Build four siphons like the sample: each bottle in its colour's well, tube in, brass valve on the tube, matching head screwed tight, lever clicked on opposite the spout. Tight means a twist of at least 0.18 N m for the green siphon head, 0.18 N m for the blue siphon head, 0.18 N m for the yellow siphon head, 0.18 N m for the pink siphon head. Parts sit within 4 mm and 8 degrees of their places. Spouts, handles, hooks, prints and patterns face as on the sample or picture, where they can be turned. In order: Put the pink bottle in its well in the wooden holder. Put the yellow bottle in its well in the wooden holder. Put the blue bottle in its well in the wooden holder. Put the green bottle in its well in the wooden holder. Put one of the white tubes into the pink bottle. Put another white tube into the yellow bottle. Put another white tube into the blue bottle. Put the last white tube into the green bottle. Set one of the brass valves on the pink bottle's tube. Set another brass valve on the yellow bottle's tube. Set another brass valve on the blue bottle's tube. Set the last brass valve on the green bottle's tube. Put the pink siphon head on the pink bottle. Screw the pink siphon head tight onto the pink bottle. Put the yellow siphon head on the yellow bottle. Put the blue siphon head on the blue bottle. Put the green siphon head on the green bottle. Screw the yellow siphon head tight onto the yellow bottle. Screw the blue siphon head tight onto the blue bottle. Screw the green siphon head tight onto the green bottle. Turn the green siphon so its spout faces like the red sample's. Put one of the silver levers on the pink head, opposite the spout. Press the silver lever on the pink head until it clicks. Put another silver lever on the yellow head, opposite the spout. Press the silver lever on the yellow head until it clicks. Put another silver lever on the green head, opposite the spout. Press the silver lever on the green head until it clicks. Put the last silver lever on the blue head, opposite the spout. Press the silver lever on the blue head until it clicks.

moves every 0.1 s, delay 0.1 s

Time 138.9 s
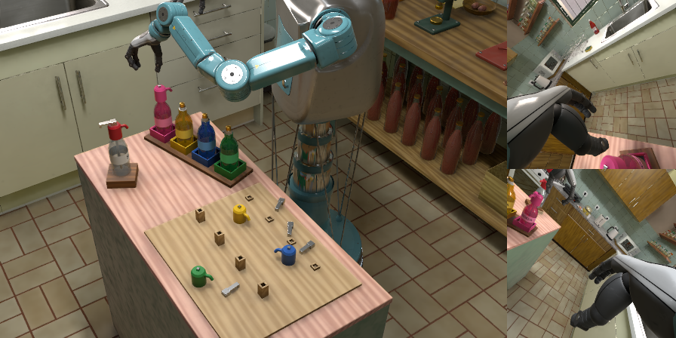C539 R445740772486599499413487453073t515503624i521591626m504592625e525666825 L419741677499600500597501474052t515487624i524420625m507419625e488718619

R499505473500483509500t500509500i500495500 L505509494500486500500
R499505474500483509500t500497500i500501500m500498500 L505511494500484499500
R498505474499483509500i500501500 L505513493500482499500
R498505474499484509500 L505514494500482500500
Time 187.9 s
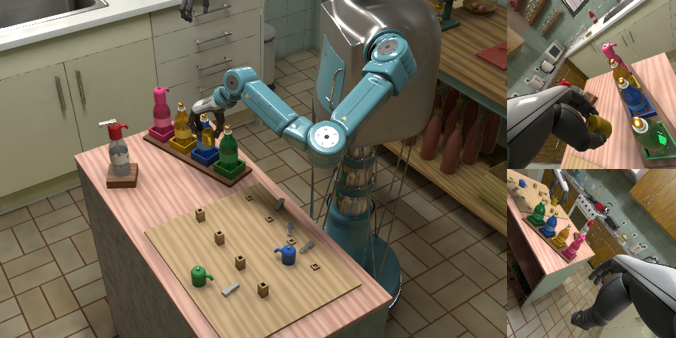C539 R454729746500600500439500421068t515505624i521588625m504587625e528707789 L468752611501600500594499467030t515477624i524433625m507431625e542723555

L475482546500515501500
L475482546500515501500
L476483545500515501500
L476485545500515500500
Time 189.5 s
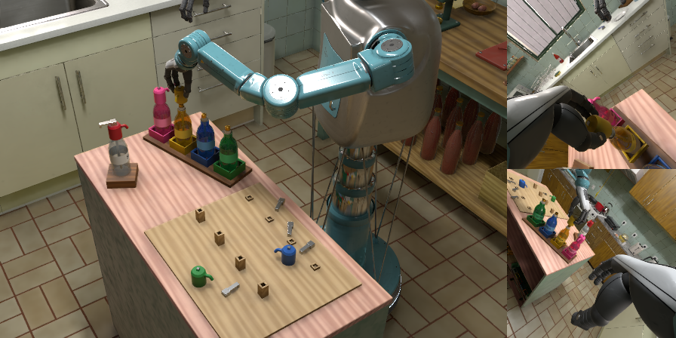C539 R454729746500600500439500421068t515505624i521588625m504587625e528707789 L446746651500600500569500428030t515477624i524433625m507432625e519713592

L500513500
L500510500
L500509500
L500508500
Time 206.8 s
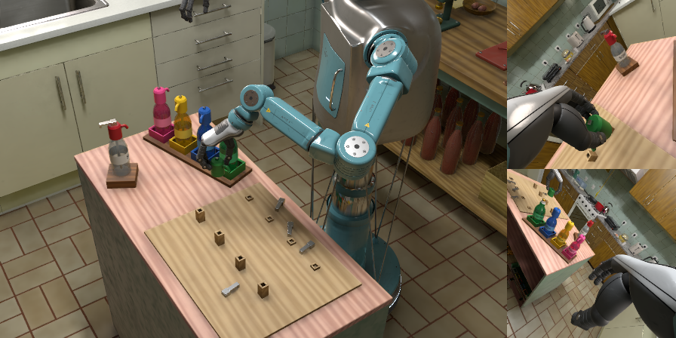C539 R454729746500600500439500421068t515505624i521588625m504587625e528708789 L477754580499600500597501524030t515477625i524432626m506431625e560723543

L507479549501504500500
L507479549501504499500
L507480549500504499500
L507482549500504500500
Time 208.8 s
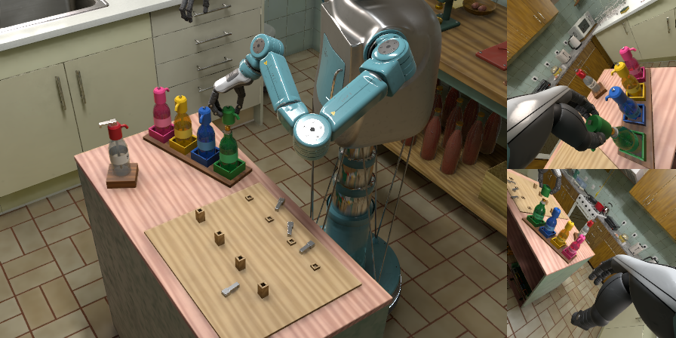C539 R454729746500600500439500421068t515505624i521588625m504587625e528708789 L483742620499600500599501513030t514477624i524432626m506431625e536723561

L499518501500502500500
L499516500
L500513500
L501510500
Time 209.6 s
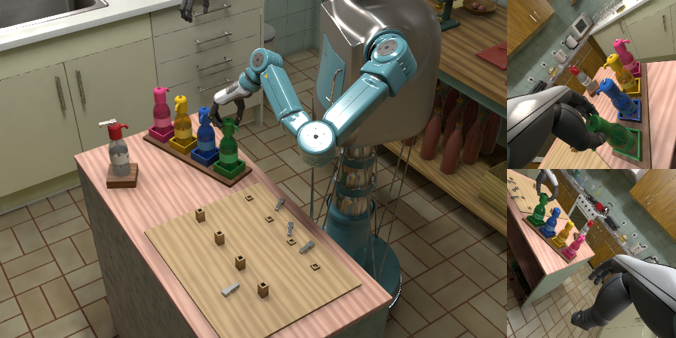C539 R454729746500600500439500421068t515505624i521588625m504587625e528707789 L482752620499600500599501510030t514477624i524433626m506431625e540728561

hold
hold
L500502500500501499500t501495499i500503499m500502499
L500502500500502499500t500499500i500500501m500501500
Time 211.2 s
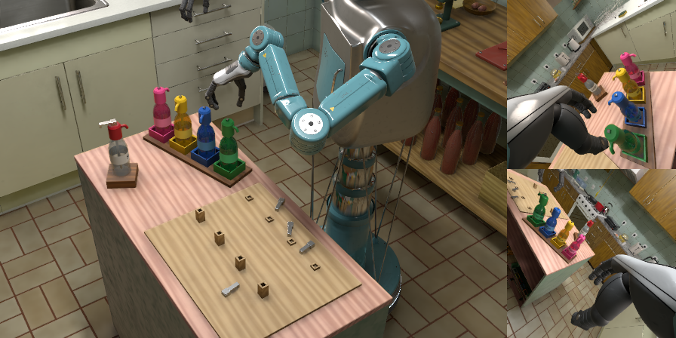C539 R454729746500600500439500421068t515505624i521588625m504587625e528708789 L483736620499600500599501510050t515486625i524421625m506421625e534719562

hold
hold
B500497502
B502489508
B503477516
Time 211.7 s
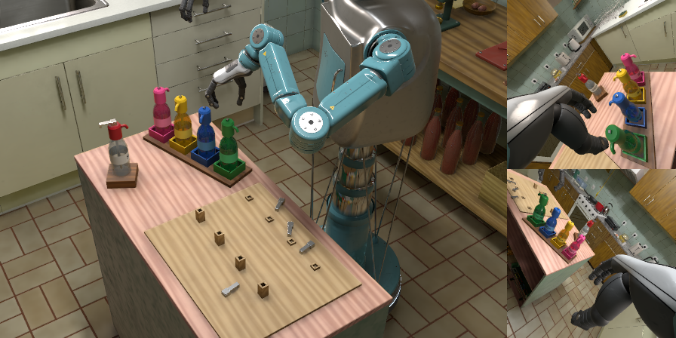C539 R453729745500600500439500420068t515505624i521588625m504587625e528708789 L483735620499600500599500511050t515486625i524421625m506421625e534718562

B505465525
B507456532
B508448538
B509442542
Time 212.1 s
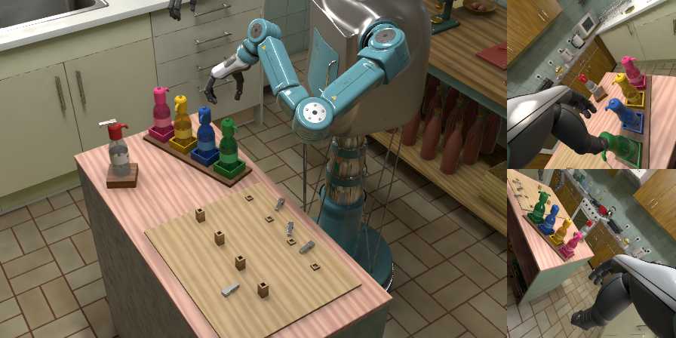C539 R441729750500600500446500416068t515505624i521588625m504587625e514708798 L481735628499600500598501519050t515486625i524421625m506421625e537718571

B510439544
B510438545
B510440544
B509444542
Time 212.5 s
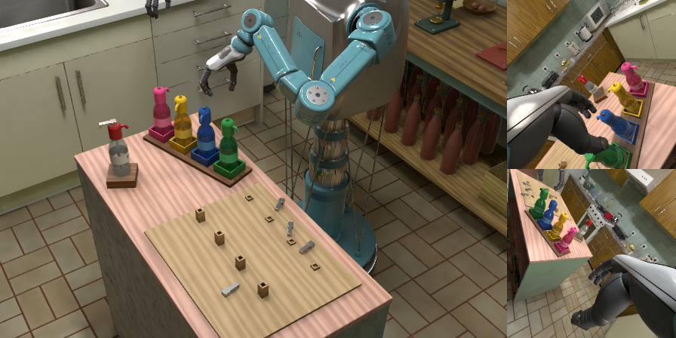C539 R420729754500600500459500409068t515505624i521588625m504587625e486708812 L476735639499600500595501533050t515486625i524421625m506421625e540718591

B508449537
B506457532
B505466525
B503477517
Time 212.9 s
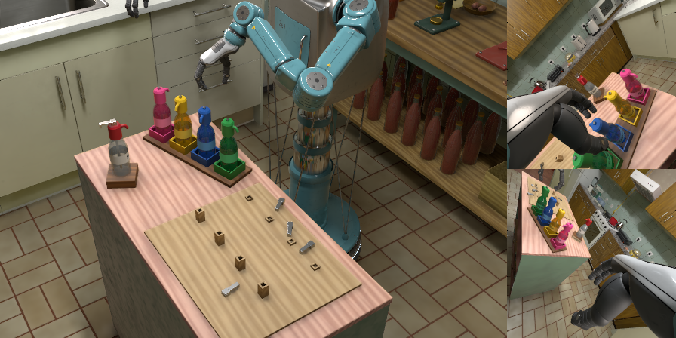C539 R403729756500600500469500405068t515505624i521588625m504587625e461708820 L472735647500600500590500543050t515486625i524421625m506421625e540718607

B502489508
hold
hold
hold
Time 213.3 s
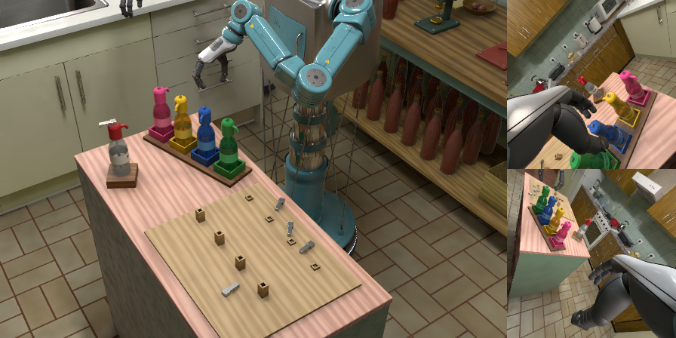C539 R400729755500600500471500404068t515505624i521588625m504587625e453708822 L471735648500600500589500545050t515486625i524421625m506421625e540718612

hold
hold
hold
hold
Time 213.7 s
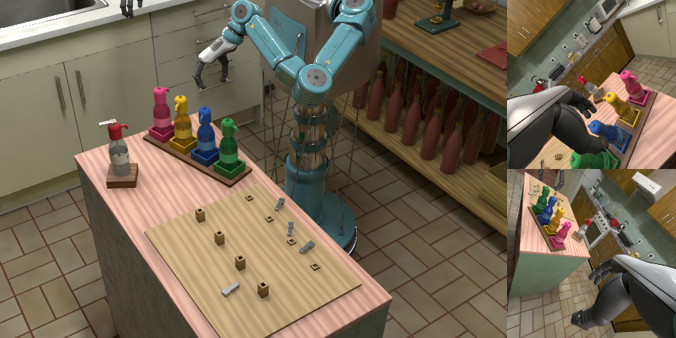C539 R400729755500600500471500404068t515505624i521588625m504587625e454708822 L471735648500600500589500545050t515486625i524421625m506421625e540718611

R506502490499497503500 L487505496t500501500i500499500m500499500
R513506480497493507500 L473512492
R519511471496490510500 L462519489500501500500m500499500
R522514467495488512500 L457524487
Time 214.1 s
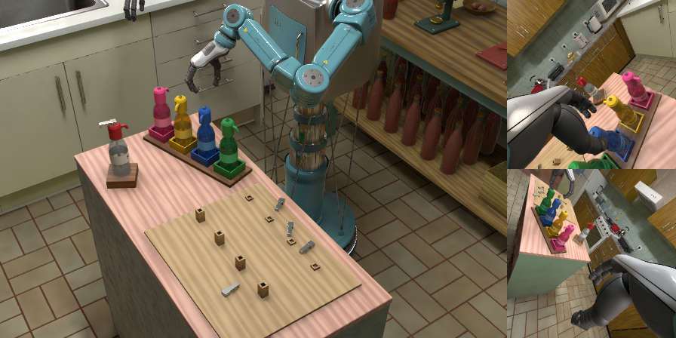C539 R403731749493600497478496403068t515505624i521588625m504587625e454708823 L463739646500600500589500545051t515486625i524420625m506420625e538718613

R523516465495487512500 L455526487500501500500
R523517465495486512500 L458526488
R524518464495486513500 L470523491
R524518464494487513500 L484518495
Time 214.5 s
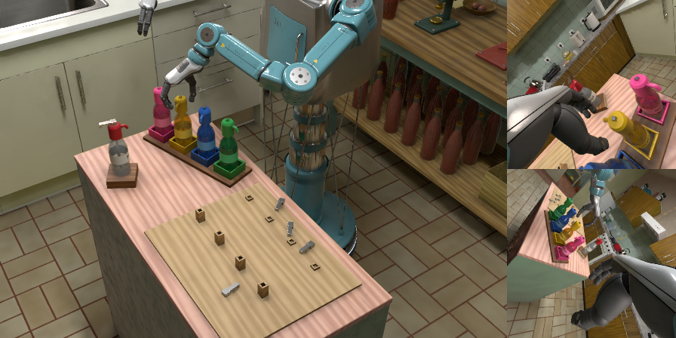C539 R412738734477596488499487401068t515505624i521588625m504587625e456712823 L446750641501600500590499544051t515486625i524420625m506420625e531721619

R523517465494487512500 L494510498
R523517465495487512500 L498504500
R523518465495487513500
R523518465495487513500
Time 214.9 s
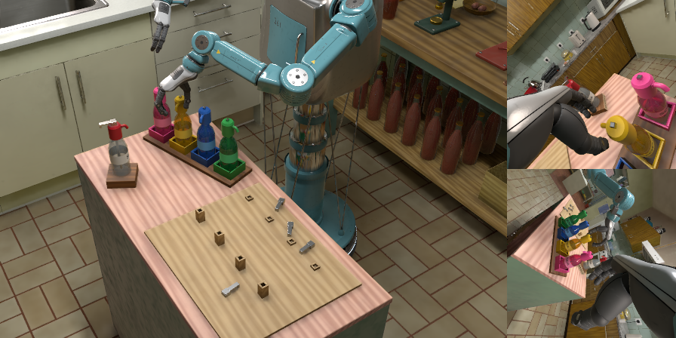C539 R421745718462589475521481404068t515505624i521588625m504587625e455720820 L443753640500600500590500544051t515486625i524420625m506420625e530722621

R523518465495487512500
R522517465495487512500
R522518465495487513500
R522518465495487513500
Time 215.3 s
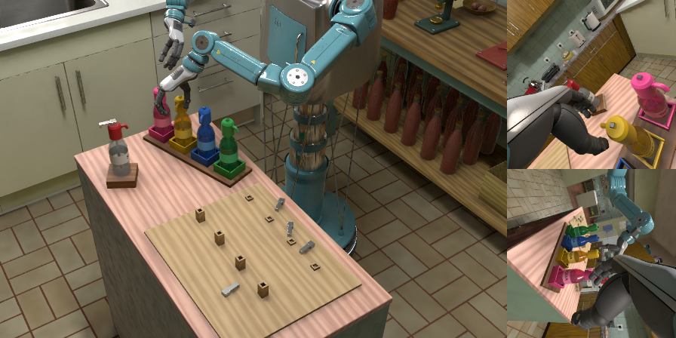C539 R431752702453579460542481412068t515505624i521588625m504587625e455730812 L443753640500600500590500544051t515486625i524420625m506420625e530722621

R522518465495487513500
R522518465495487512500
R522518465495487512500
R522518465495487513500
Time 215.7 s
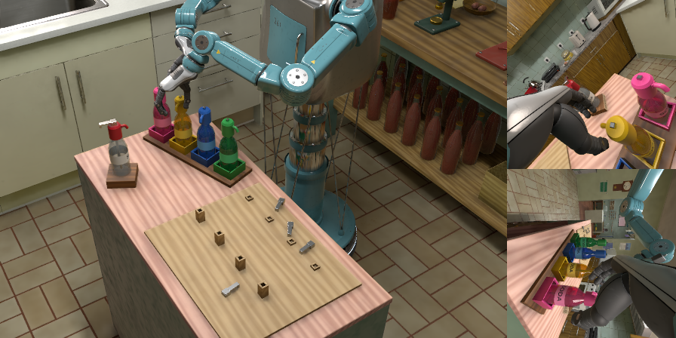C539 R440760686448566445562485423068t515505624i521588625m504587625e456740801 L443753640500600500590500544051t515486625i524420625m506420625e530722621

R522518466495487513500
R521518466495487512500
R520518465495487512500
R518518467495488512500
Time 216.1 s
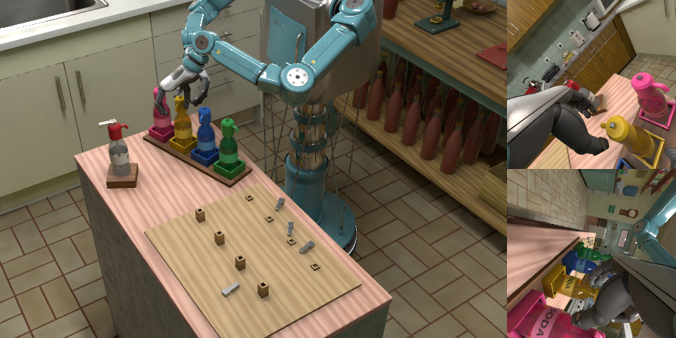C539 R449767671449552431578493438068t515505624i521588625m504587625e457746790 L443753640500600500590500544051t515486625i524420625m506420625e530722621

R511515472496491509500
R503512478498494506500
R496510480
R491511480500499500500t500505500i500496500m500497500
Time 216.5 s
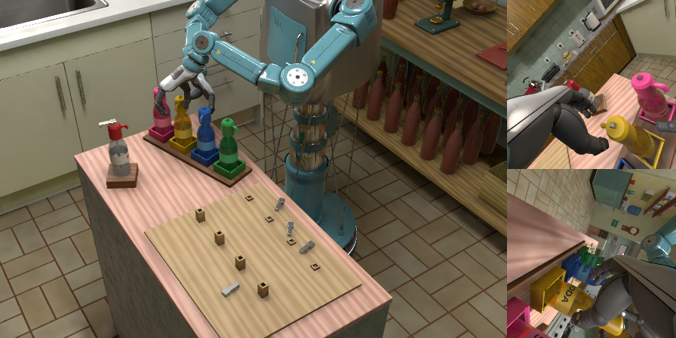C539 R452773659452542423585500447068t515505624i521588625m504587625e455746780 L443753640500600500590500544051t515486625i524420625m506420625e530722621

R488511481t500507500i500493500m500495500
R489509483
R494505490t500501500i500494500m500495500
R498502497i500495500m500495500
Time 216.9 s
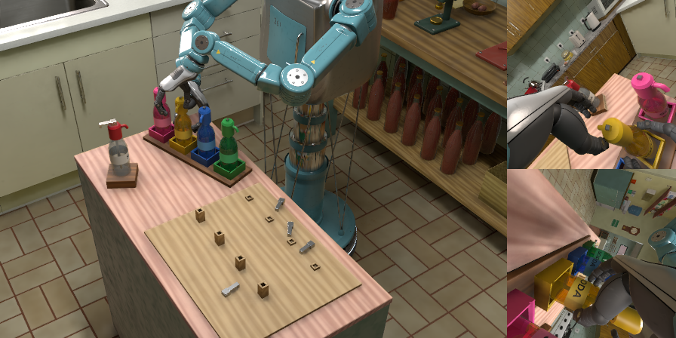C539 R448777651453542423585500448057t515510624i521581625m504583625e453744771 L443753640500600500590500544051t515486625i524420625m506420625e530722621

R500500499i500495500
Ri500496500m500496500
Ri500496500m500496500
Ri500496500m500496500
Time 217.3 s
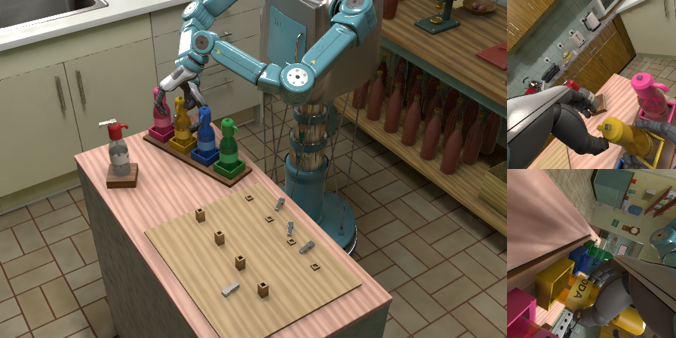C539 R448777651453542423585500448053t515509624i521576625m504577625e453743770 L443753640500600500590500544051t515486625i524420625m506420625e530722621

Ri500501500m500496500
Rt500503500i500501500m500501500
Rt500514500i499495500m500498500 L499500499
Rt501523498i499488498m500495499 L496500495
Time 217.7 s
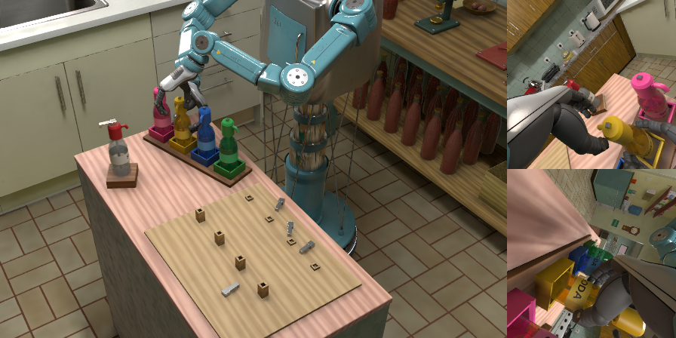C539 R448777651453542423585500448052t515509624i521576625m504576625e453743770 L443753640500600500590500544051t515486625i524420625m506420625e530722621

Rt502528496i499483497m500491498 L491500491
Rm500490497 L481501493
Rt502528495i500482496m500488497 L473501501
Rm500489497 L472500516e477491520
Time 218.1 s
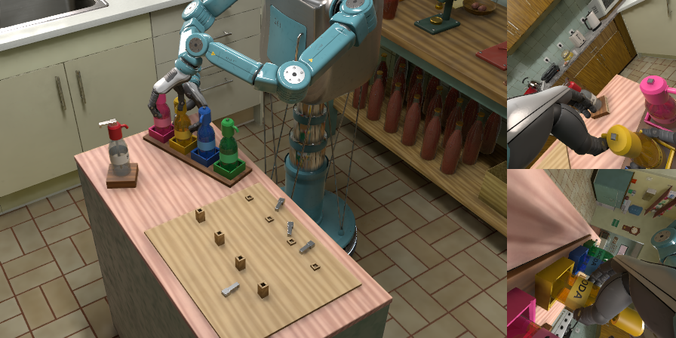C539 R448777651452542423585500447048t515511624i521574625m504575625e453743770 L437754638500600500590500544052t514488625i524420625m506420625e527721622

L479500528e479493520
L494500534t502498500
L510501534t503499500
L525501524
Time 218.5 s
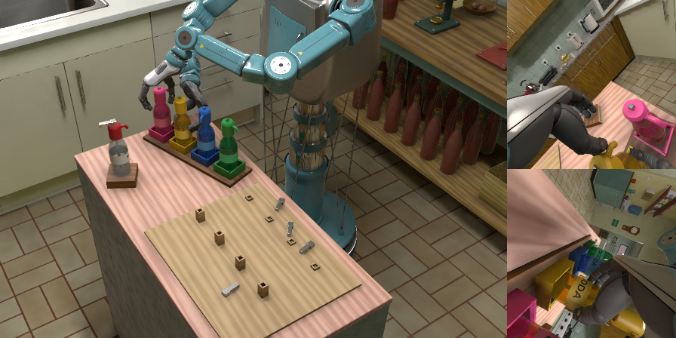C539 R448777651453543423585500448048t516511625i522573625m504574625e453744770 L431753649500600500590500544050t514485624i524420625m506420625e519719630

L535501510
L535501492t501502500
L528501477t500503500
L513501467
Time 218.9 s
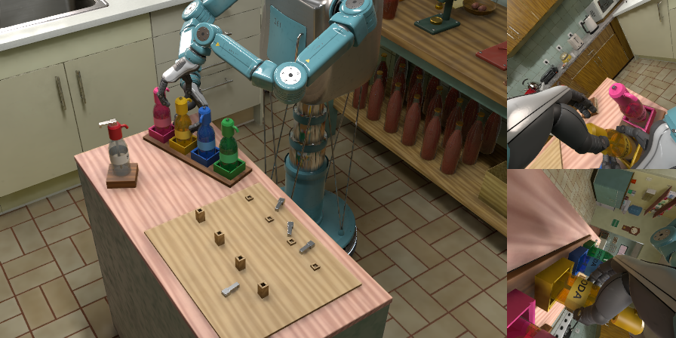C539 R448777651453542423585500448048t515511625i522573625m504575625e453744770 L445754651499600500590501544050t517485624i524420625m506420625e526723625

L497501464t499503500
L480501470t498503500
L468500482t497502500e484488509
L464500500t497500500
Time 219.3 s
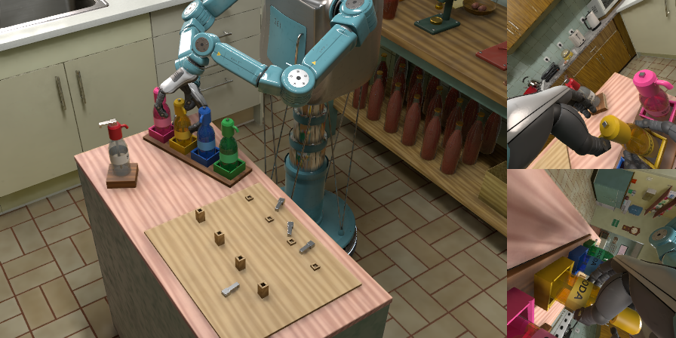C539 R448777651452542423585500448048t515511625i522573625m504575626e452744769 L441754638500600500590499544055t517490624i524420625m506420625e530723620

L468500517t498497500
L480500530t501496500
Rt499530494m501491497 L495500537t503496500
L513501533
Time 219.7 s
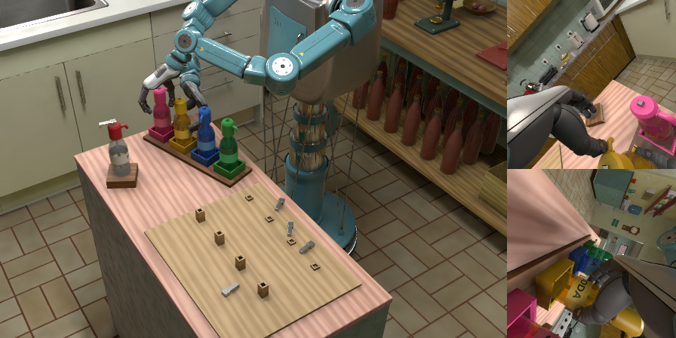C539 R448777651453543423585500447048t517511625i521573625m504574625e453744770 L430754646500600500590500543052t512487624i524420625m506420625e520719629

L527501525t503500500
L535501507500500500500t503501500
L535502490e525506476
L525501474t501503500
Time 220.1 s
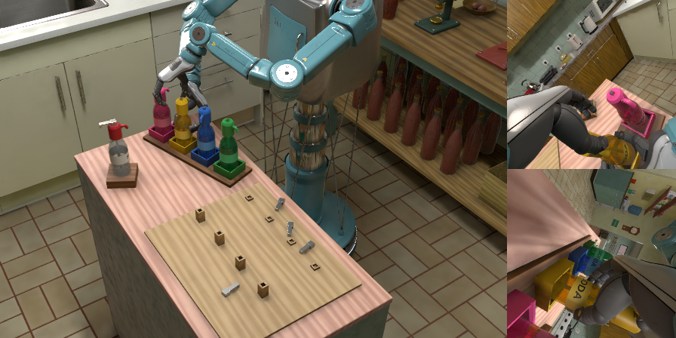C539 R448777651453542423585500448048t515511624i522574625m505575625e453744770 L442754653500600500590501543049t516484624i524420625m506420625e524723627

L512501466
L493501466t498503500
Rt504528495 L478501471
L468500485t497501500
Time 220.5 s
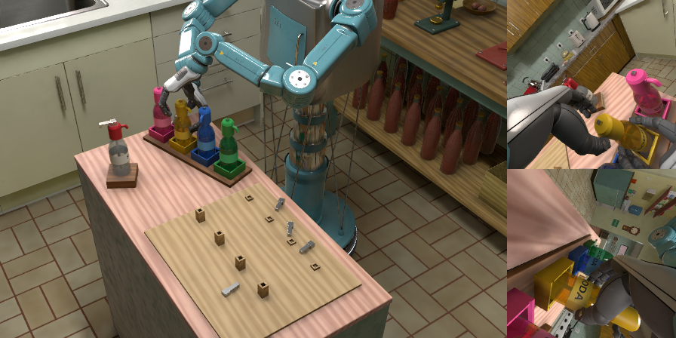C539 R448777651453542423585500448048t513512624i522574625m505576626e453743769 L444755640500600500590500543054t518489624i524420625m506420625e531723620

L464499502t497498500
L470499520t499496500
L481500531
L498501534t503497501
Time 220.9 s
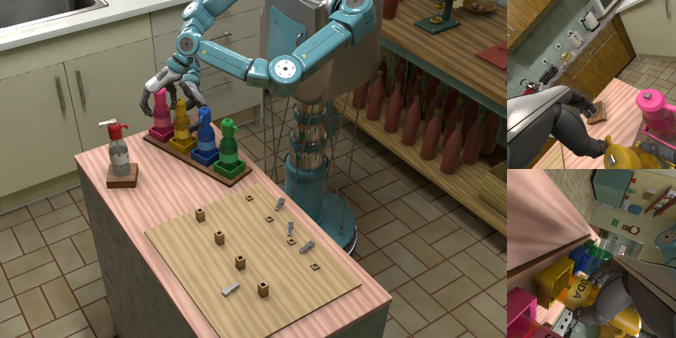C539 R448777651453543423585500447048t516511625i522573625m505574625e452743770 L431755643501600500590499543053t512488624i524420625m506420625e522720627

L512501531t503498501e500504502
L517501520t504499501
L516501509t503501500
L510502503
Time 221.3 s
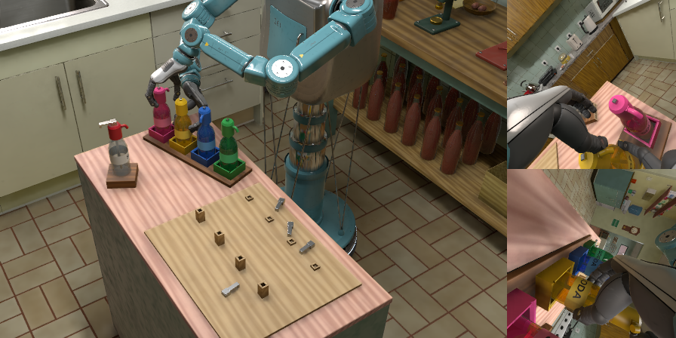C539 R448777651453542423585500448048t516511625i522573625m505574625e453744770 L435755653500600500590500543048t515483625i524420625m506420625e521721630

L504499500t501503500
L503491499t500504500
L505483497500501500500t499500500i500503500m500502500
L510484494500502500500t499496499i500502500m500501500
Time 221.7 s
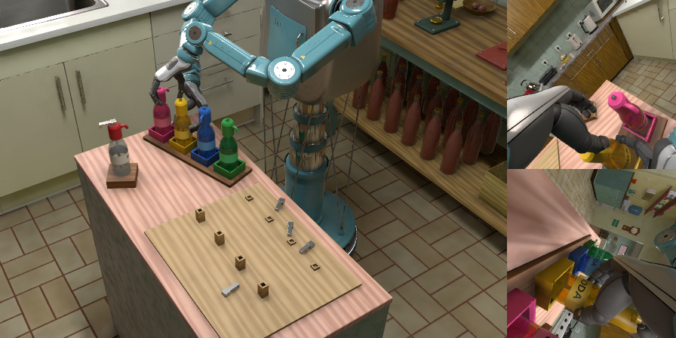C539 R448777651453542423585500448048t515511625i522573625m505575625e453744770 L438752654500600500590500543050t517485625i524420625m506420625e522722628

L514490492t499488499i499505500m500504500
L515500492t500481496i499508499m500508498
L514508492500501500500t499500500i500503500m500504500
L509515495t499501501i500504500m500504501
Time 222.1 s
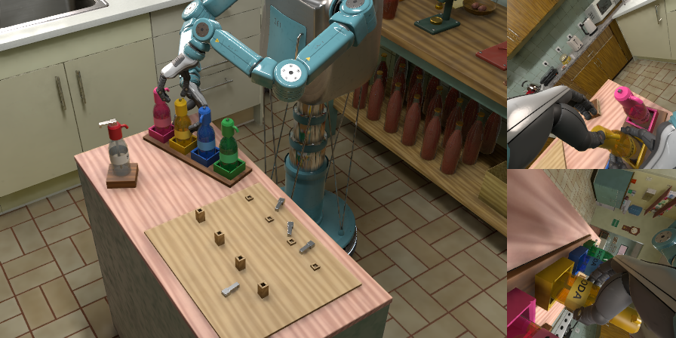C539 R448777651453542423585500448048t515511625i522573625m505575625e452744770 L444750651500600500591500542030t516471623i523427625m506426624e526721624

L503518497t499503502i500503501m500503501
L501514499t500505501m500504500
L500512498t499505501i500504500m500505500
L500511497500500499500i500506500m500505500
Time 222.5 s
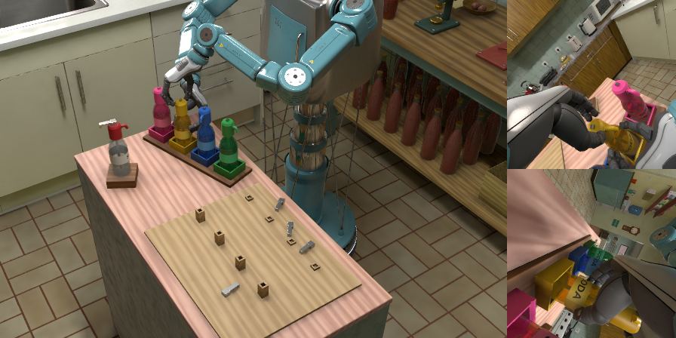C539 R448777651453542423585500448048t516511625i522573625m505575625e453743770 L445752650499600500591501541030t516475623i523430626m506430625e528723622

Lt499504501m500505500
Lt499504501i500505500m500502500
Li500506500m500499500
L500510498500502499500i500506500
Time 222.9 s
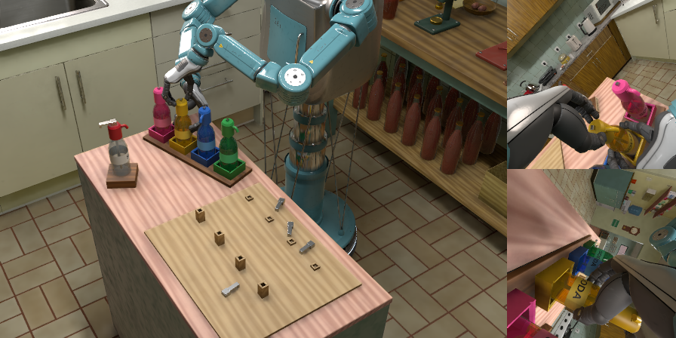C539 R448777651453542423585500448048t515511625i522573625m505575625e452744770 L445753650499600500591500541028t517478623i523436626m506434625e528723622

L500510499500514499500t499499500i500502499m500502499
L501510499499526500500t499495500i500502499m500504499
L501510498499532500500e515498487
L501510498500534500500i499503499
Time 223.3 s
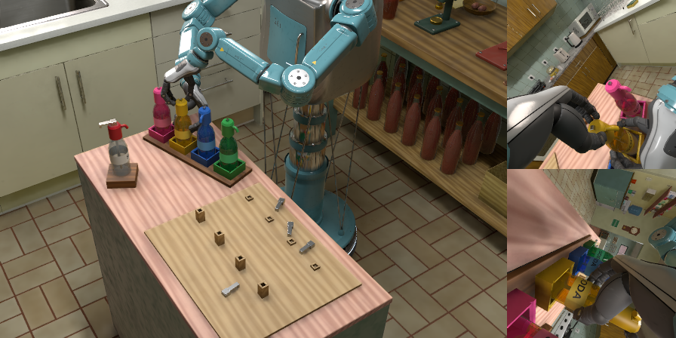C539 R448777651453542423585500448048t516511625i522573625m505575625e452744770 L445753650500600500599500516026t518477623i524438626m506434625e531723620

L501510498500532500500
L501510498500529500500
L500510498500526500500
L500510498500523500500
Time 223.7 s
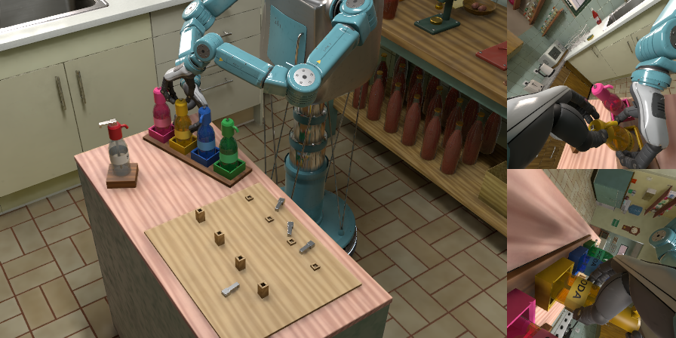C539 R448777651452542423585500447048t516511625i522573625m505575625e453744770 L446753650500600500596500472024t522475623i523437626m506435625e534721617

L500510498500519500500
L500510498500514500500
L500510498500508500500
hold
